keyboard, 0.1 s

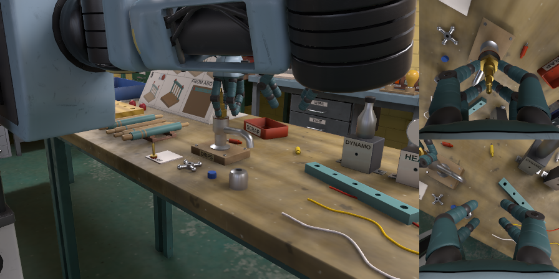R 154 127 675, 12 92 38, 95 0 -30, 37, tips 18 -26 131, 19 27 131, -19 26 131, -19 -26 131. L 47 196 861, 0 100 0, 37 0 93, 21, tips 19 19 130, 19 -19 131, -19 -6 127, -19 6 127. Base. Camera 1174, 0 30 95, 100 -1 0

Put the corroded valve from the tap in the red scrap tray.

R> x1 L> w4 q12 x15
